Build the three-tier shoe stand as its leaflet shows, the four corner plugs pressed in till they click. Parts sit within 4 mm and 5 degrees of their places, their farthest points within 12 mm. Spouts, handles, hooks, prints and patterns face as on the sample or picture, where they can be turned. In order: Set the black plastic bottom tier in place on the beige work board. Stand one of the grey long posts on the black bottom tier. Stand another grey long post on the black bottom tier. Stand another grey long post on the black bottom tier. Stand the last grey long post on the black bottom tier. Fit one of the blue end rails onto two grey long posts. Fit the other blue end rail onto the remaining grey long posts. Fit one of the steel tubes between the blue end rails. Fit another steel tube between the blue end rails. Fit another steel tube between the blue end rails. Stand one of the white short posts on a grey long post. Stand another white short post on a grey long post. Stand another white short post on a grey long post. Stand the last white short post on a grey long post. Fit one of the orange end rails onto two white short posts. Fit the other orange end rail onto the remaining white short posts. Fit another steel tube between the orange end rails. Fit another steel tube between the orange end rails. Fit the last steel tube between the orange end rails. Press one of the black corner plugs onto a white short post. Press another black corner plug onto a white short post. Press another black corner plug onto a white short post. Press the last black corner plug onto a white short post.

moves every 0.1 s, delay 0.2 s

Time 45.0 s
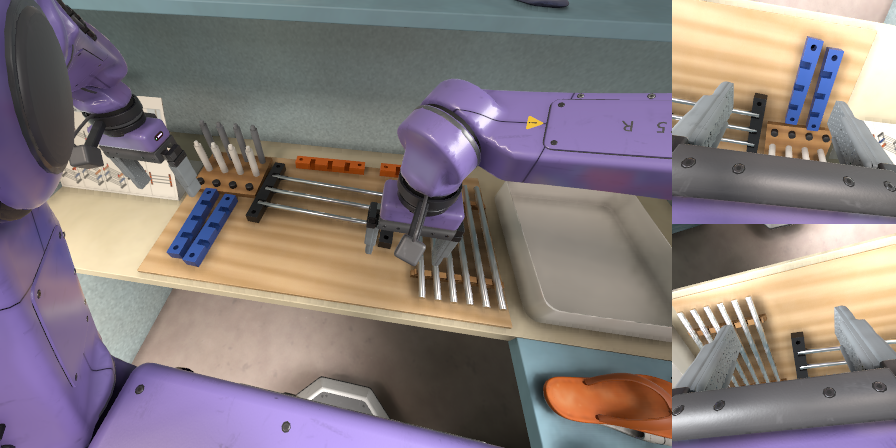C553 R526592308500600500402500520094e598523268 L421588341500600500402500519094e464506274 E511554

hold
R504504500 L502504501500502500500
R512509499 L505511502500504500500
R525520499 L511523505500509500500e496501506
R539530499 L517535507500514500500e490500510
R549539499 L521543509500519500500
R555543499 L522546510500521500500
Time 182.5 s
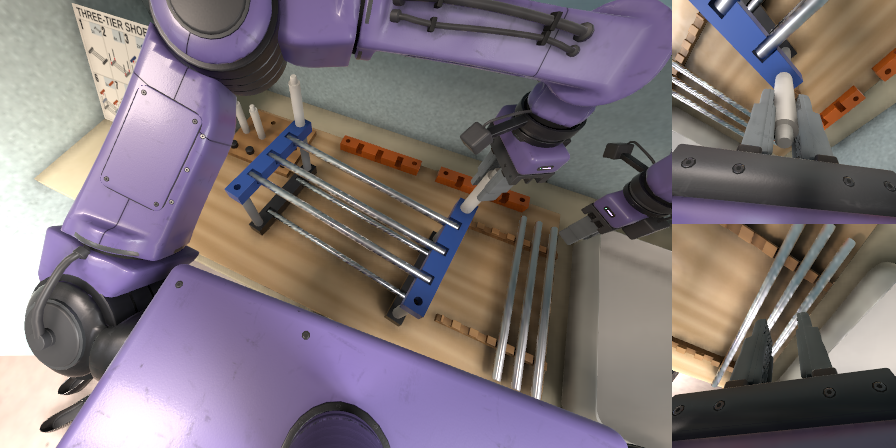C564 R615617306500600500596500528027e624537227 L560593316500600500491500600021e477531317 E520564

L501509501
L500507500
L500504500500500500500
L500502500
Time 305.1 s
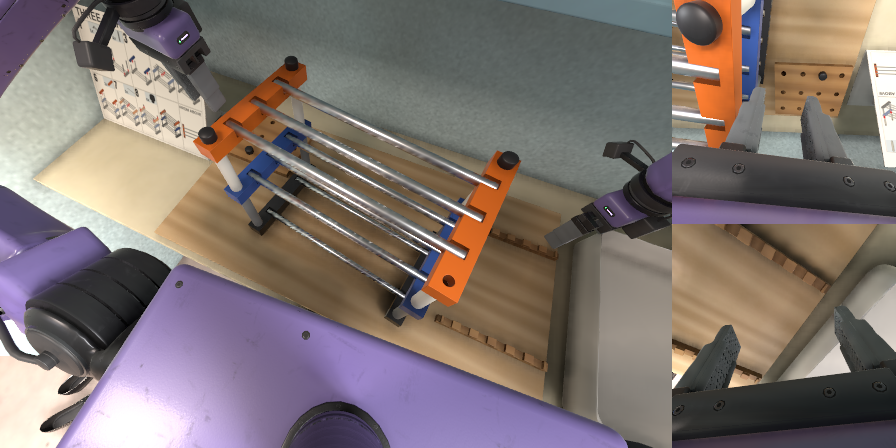C564 R614617306501600500596500528094e630554224 L445579353508599511416501554038e381558300 E520564

L492555547498492502500
L492557544498494502500
L491559541498496502500
L491561537498497502500
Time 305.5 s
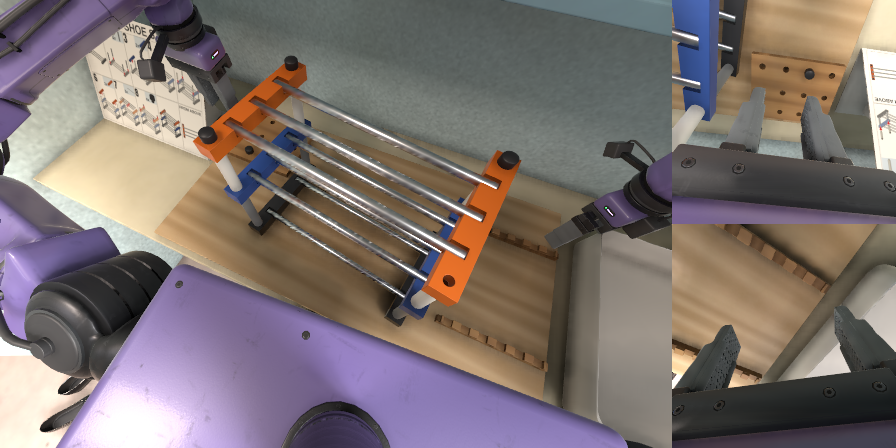C564 R614617306501600500596500528094e630554224 L443597369504600508411500545038e384558305 E520564

L490563534497499502500
L490565530
L489567526497500501500e514512518
L489567521498500501500
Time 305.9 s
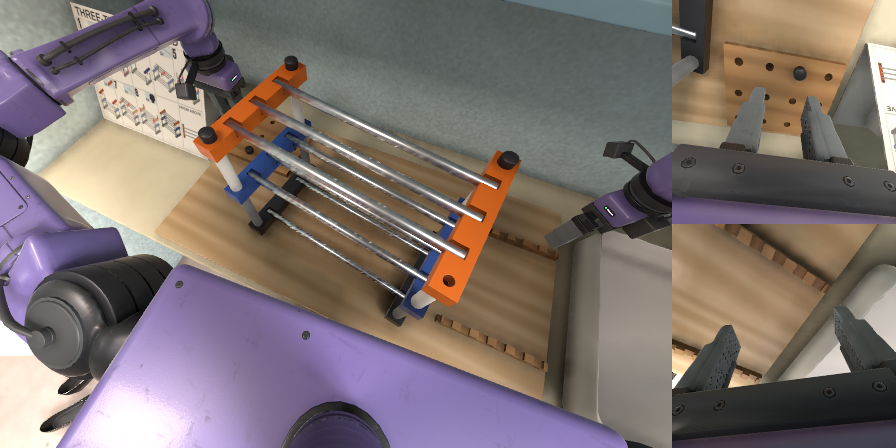C564 R614617306501600500596499528094e630554224 L439617381502600503410500543038e389559311 E520564

L490565516498499501500
L493554510499499501500
L496541505499499501500
L499524501
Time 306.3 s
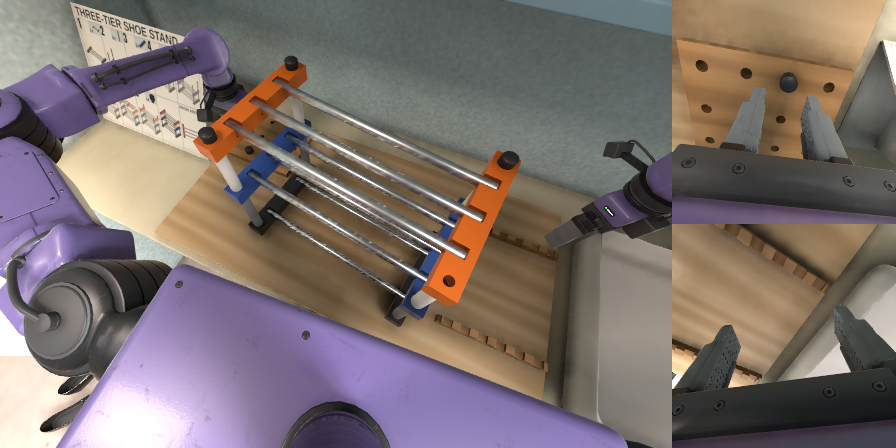C564 R614617306501600500596499528094e630554224 L436638387501600500409500543038e393563317 E520564

hold
L500503500
hold
hold
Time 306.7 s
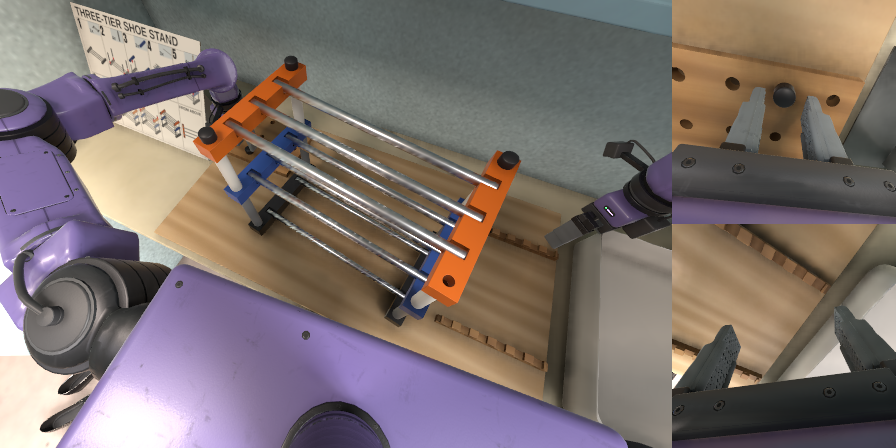C564 R614617306500600500596500528094e630554224 L436644387500600500409500542038e395564319 E520564

L500505500
L500511500
L500515500
L500515501
hold
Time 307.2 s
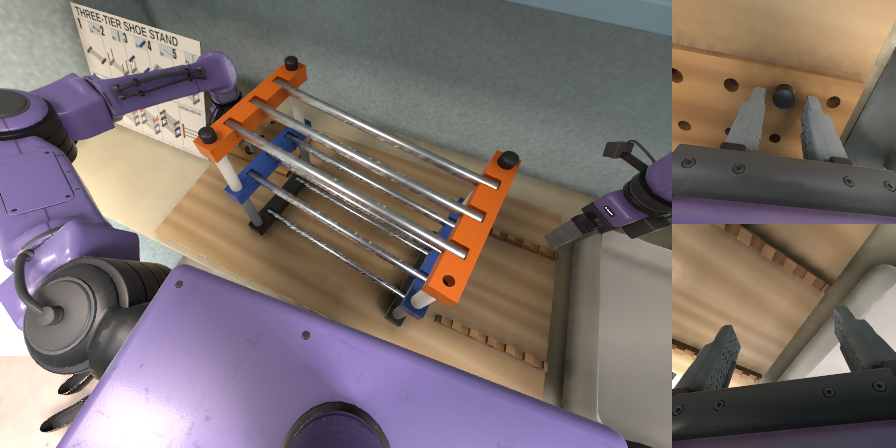C564 R614617306500600500596500528094e630554224 L436646387500600500409500542038e395565319 E520564

L499505500
hold
L500500500500500500462
L500500500
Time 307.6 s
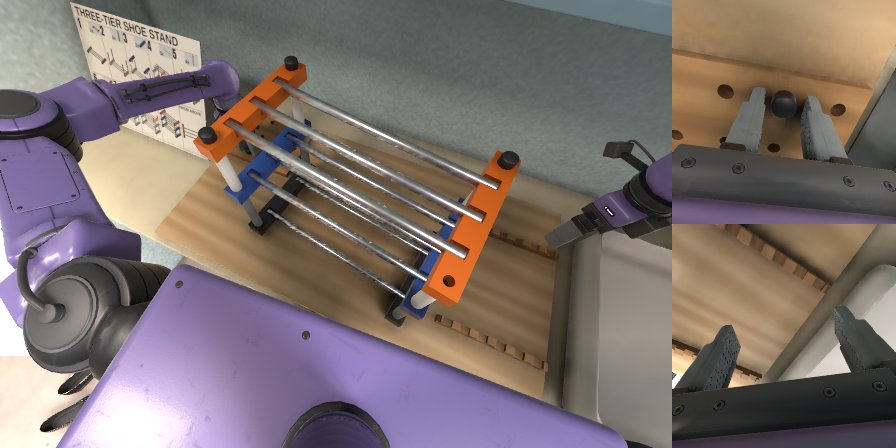C564 R614617306500600500596500528094e630554224 L436650388500600500409500542038e396566320 E520564

hold
hold
hold
hold
L500493500
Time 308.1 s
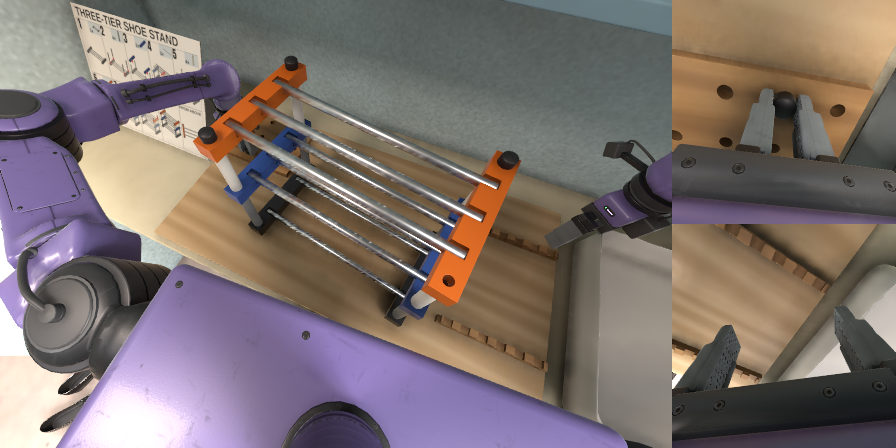C564 R614617306500600500596500528094e630554224 L436650388500600500409500542023e396566320 E520564

L500485500
L499470499e492494492
L498458497e490492490
L496444494500499500500e486489485
L495436490500498500500e486489485
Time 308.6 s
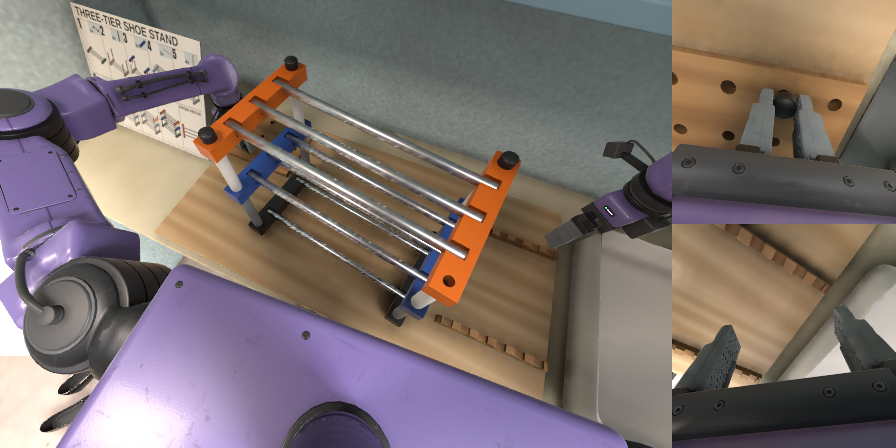C564 R614617306500600500596500528094e630554224 L436646387500600500409500542023e395565319 E520564

L495431486500497500500
L497430482500497500500
L501431478499496500500
L506432475499496501500
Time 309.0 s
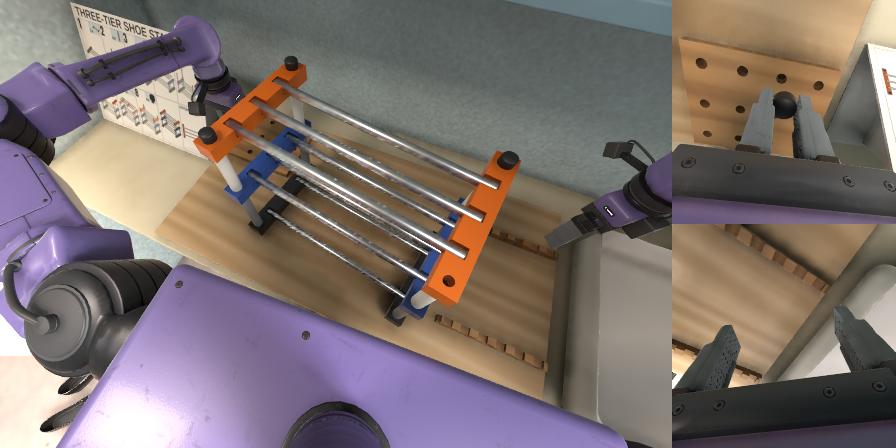C564 R614617306500600500596500528094e630554224 L434626385500600501409500541023e390561314 E520564

L513435472499495501500
L518437469499495501500
L524440466499495500500
L528443463499495500500
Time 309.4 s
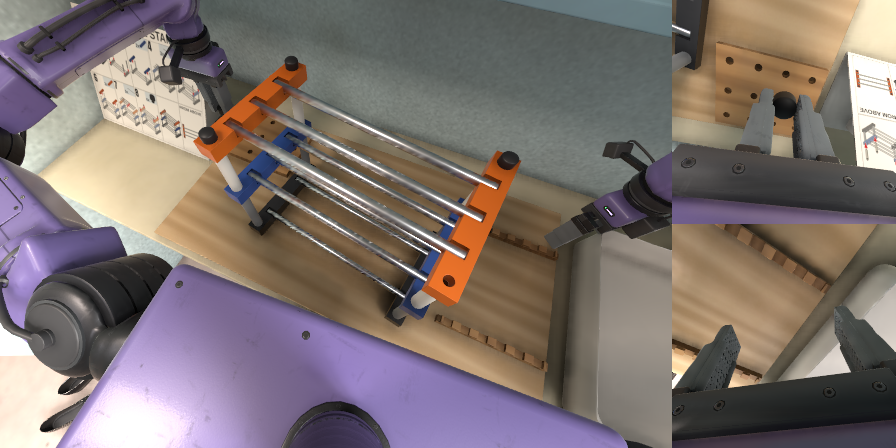C564 R614617306500600500596500528094e630554224 L436603377500600501407500536023e387557309 E520564

L533447461499496500500e506479499
L536451459499496500500
L540455458499497500500
L542459457
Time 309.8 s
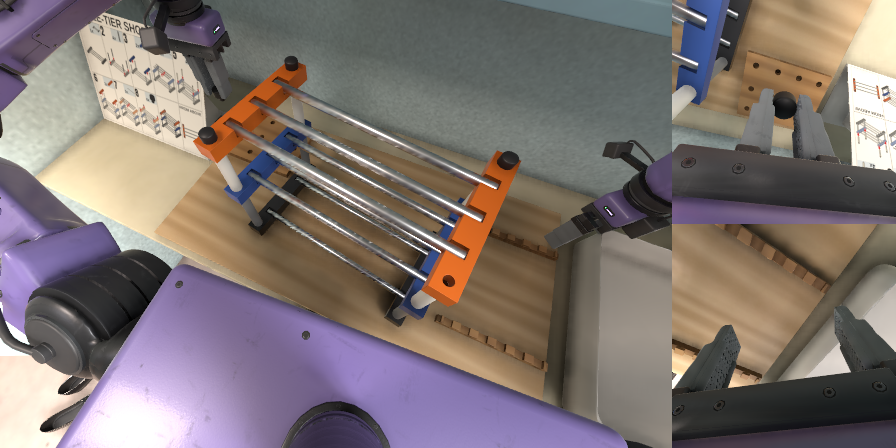C564 R614617306500600500596500528094e630554224 L444584366500600501405500531023e387551307 E520564

L544462455
L546465453e518467499
L547468452499501500500e521467499
L548471452499503500500e524467499
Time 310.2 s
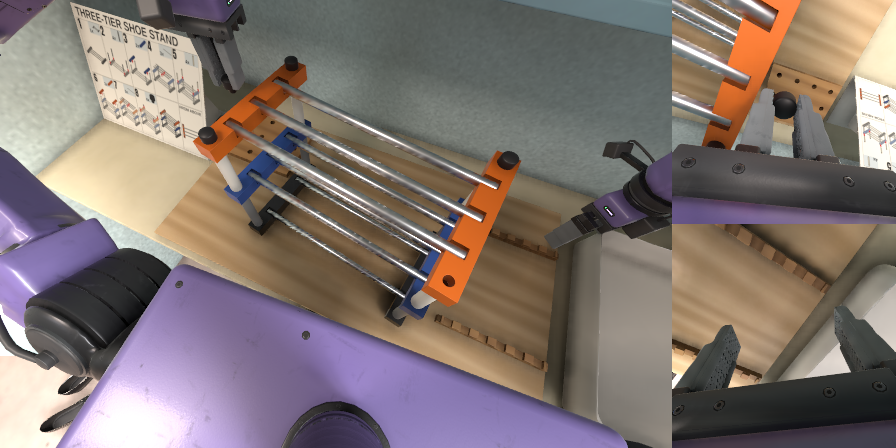C564 R614617306501600500596500528094e630554224 L457570352500600501404500528023e391541307 E520564

L549474451499505500500e526467498
L550477450499506499500
L550480449499507499500
L551482449499508499500
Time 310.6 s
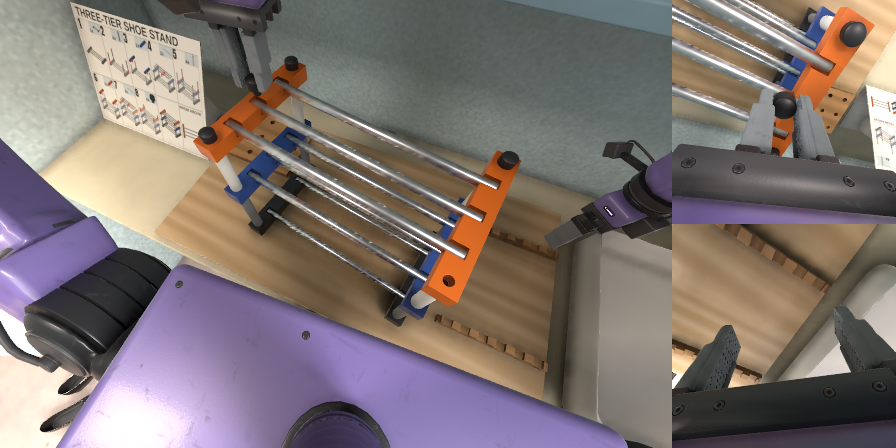C564 R614617306501600500596500528094e630554224 L475559335499600501405499532023e401527306 E520564

L551485448500509500500e537471497
L551487448500510500500
L551491446499511500500
L551494446499511499500e543477495
